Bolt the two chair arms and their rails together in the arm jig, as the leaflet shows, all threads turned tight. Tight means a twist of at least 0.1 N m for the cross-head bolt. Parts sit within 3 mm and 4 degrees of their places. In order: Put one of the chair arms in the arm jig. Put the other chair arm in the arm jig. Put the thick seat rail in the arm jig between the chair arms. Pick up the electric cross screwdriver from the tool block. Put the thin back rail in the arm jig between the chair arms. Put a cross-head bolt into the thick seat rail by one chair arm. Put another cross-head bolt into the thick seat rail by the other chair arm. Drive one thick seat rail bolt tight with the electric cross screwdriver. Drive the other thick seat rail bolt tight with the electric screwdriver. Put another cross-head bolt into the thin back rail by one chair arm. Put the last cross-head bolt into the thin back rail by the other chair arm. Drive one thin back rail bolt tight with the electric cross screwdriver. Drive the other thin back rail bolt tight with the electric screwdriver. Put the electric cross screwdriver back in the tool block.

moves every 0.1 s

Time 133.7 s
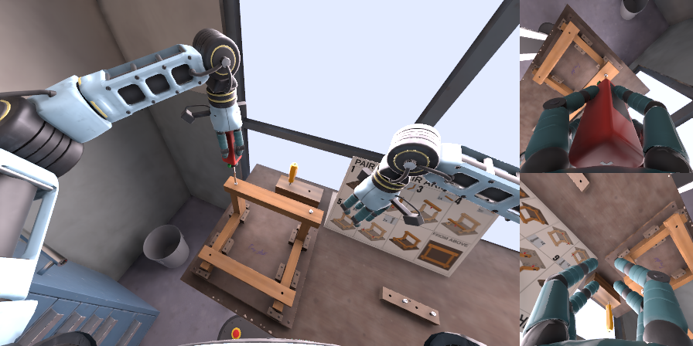C549 R563605305499600501408499460021t519481631i519519631m481518631r481481631e623556252 L480580341499600501471499596017t519516630i519483630m481482630r481518630e419538297 E500549

R576553464499516499500 Li504543468m504544467r503456464
R570560461499515499500 Li504543468m504544467r503456464
R563565458500514499500e501473449 Li504543468m504544467r503456464
R556569455500513499500e499479460 Li504543468m504544467r503456464
R549571452500512499500 L499503499i504543468m504544467r503456464
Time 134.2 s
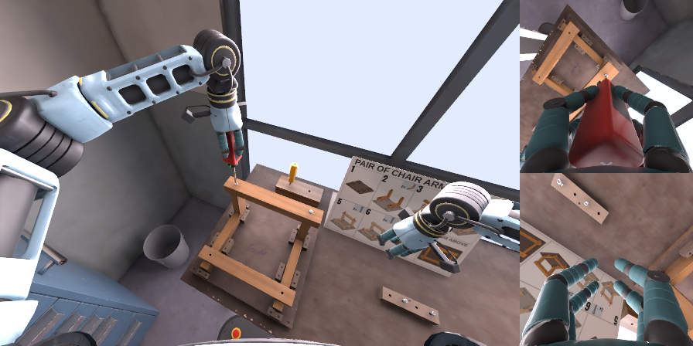C549 R591627291499600500402499481021t519481631i519519631m481518631r481481631e626545227 L481580341499600501471499596017t519516630i519483630m481482630r481518630e419538297 E500549

R542572450500511499500 Li504543468m504544467r503456464
R535568452500509499500 Li504543468m504544467r503456464
R527561457500507499500 Li504543468m504544467r503456464
R519549467500505499500 Li504543468m504544467r503456464
R511538478 Li504543468m504544467r503456464
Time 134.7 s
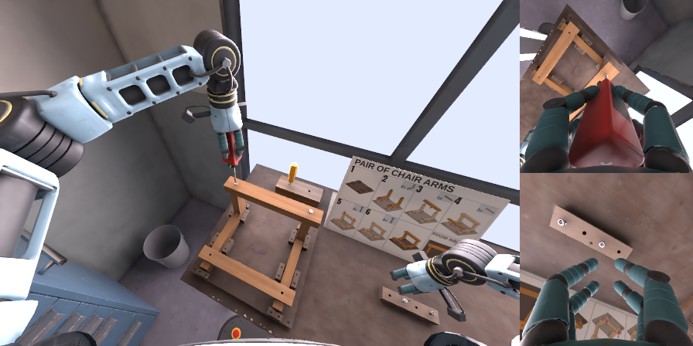C549 R606655273499600500400499494021t519481631i519519631m481518631r481481631e626544225 L481580341499600501471498596017t519516630i519483630m481482630r481517630e419538297 E500549

R506528487 Li504543468m504544467r503456464
R502521493 Li504543468m504544467r503456464
R500514497 L499503499i504543468m504544467r503456464
R499508499 Li504543468m504544467r503456464
Li504543468m504544467r504456464
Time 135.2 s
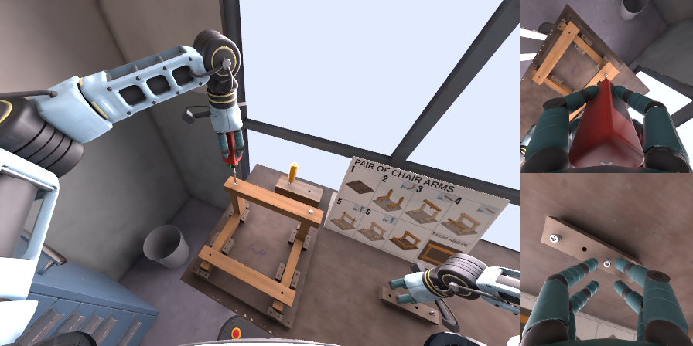C549 R608664270500600500400500495021t519481631i519519631m481518631r481481631e626548227 L481580341499600501471498596017t519516630i519483630m481482630r481518630e419538297 E500549

Li504543468m504544467r504456464
Li504543468m504544467r504456464
L498503500i504543468m504544467r504456464
Li504543468m504544467r504456464
L498503499i504543468m504544467r504456464
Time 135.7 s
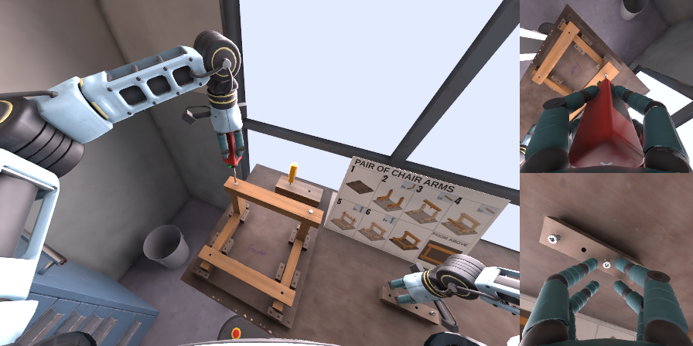C549 R608664270500600500400500495021t519481631i519519631m481518631r481481631e626548228 L480580341499600501471498596017t519516630i519483630m481482630r481518630e419538297 E500549

L499503499i504543468m504544467r504456464
Li504543468m504544467r504456464
Li504543468m504544467r504456464
Li504543468m504544467r504456464
Li504543468m504544467r504456464
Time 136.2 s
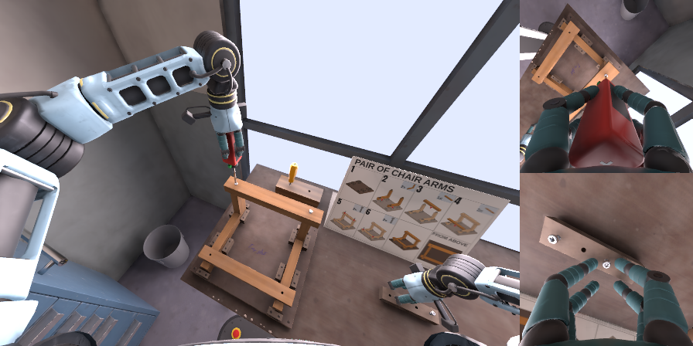C549 R608664270500600500400500495021t519481631i519519631m481518631r481481631e626548228 L481580341499600501470498595017t519516630i519483630m481482630r481518630e419538297 E500549

Li504543467m504544467r504456464
Li504543467m504544467r504456463
Li504543467m504543467r504456463
Li504543467m504543467r504456463
Li504543467m504543468r504456464
Li504543468m504543468r504456464
Li504543468m504543468r504456464
Li504543467m504543468r504456464
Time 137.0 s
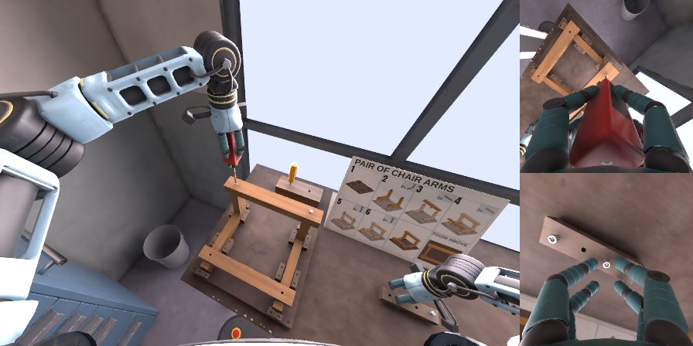C549 R608664270500600500400500495021t519481631i519519631m481518631r481481631e626548228 L481580341499600501469498595016t519516630i519483630m481482630r481518630e419538297 E500549

L499502499500502500500i504543467m504543468r504456464
L499501499500499500500i504543467m504543468r504456464
L499500499500497500500i504543467m504543468r504456464
L499499499500495499500i504543467m504543468r504456464
L499494499500495499500t498473486i504543467m504543468r504456464
L500487499i504543467m504543468r504456464
